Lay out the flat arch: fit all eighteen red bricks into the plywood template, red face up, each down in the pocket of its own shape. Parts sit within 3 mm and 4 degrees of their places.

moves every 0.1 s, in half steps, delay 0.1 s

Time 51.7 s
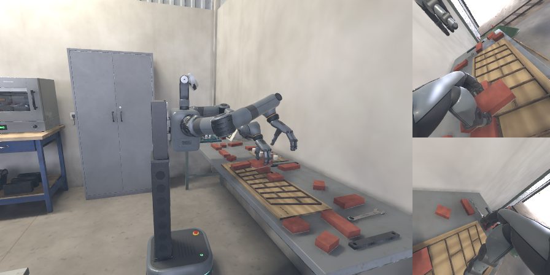C513 R600573516500600500574500433096t517487622i529606623m506607625r482607621e517541472 L585612560500600499445501584045t517484623i526422624m506422624r487458557e530543659

hold
hold
hold
L490496478500506500500
L480498454500514500500
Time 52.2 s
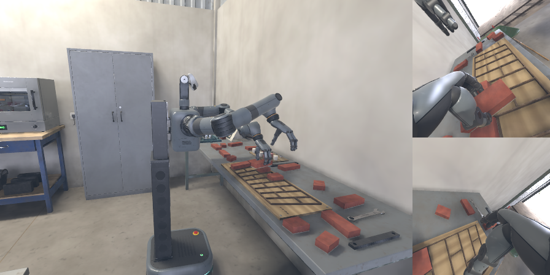C513 R600573516500600500574500433096t517487622i529606623m506607625r482607621e517541472 L585612560500600499446501584045t517484623i526422624m506422624r487458557e530543659

L471498434500520500500
L467500422502524499500
L467504421502526499500
L469512428500524500500
L477520446498516501500e501516453
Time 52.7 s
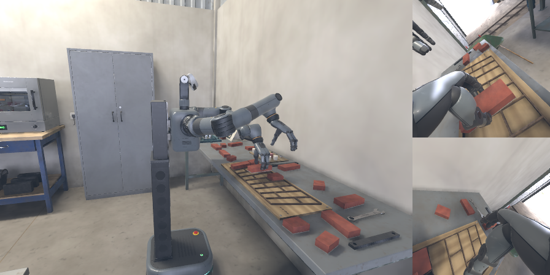C513 R600573516500600500574500433096t517487622i529606623m506607625r482607621e517541472 L577614541500600501464499593045t517484623i526422624m506422624r487458557e532546645

L485526467499510498500
L494516487
L497504497
L500496500498500501500
hold
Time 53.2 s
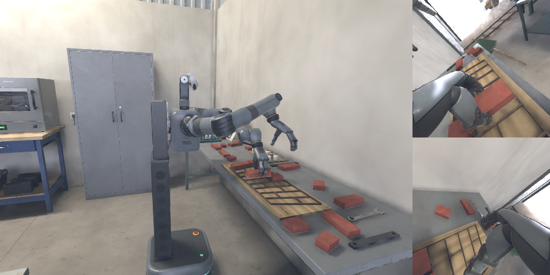C513 R600573516500600500574500433096t517487622i529606623m506607625r482607621e517541472 L575618534500600500470500596045t517484623i526422624m506422624r487458557e532549638

hold
L501516504502500499500
L504532505
L501532504
L501526502t501482497i500509499m500509498r500499499
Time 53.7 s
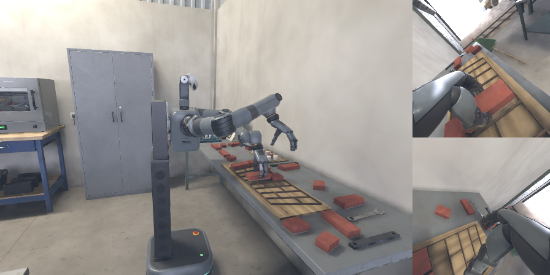C513 R600573516500600500574500433096t517487622i529606623m506607625r482607621e517541472 L575623535500600501471499596045t517484623i526422624m506422624r487458557e532552637

L500522500t500494500i500503500m500503500r500499500
L498516501t500501500i500499500m500499500r500501500
L498508501t500501500i500499500m500499500r500501501
Lt500501500i500498500m500498500
Lt500502500i500497500m500498500
Lt500503500i500497500m500497500
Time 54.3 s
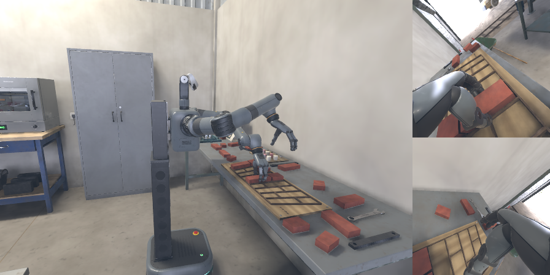C513 R599573516500600500574500433096t517487622i529606623m506607625r482607621e517541472 L575627535500600500471500596050t516486624i527420624m506420625r487458557e532555637

L500496500i500497500
L500472500500502500500t500505500i500496500m500496500r500501504
L498446507500504500500t501503500i500498500m500498500r500501505e503466514
L488436534500510500500t501504500i500496500m500496500r500502506
L481440563500520500500r500501505
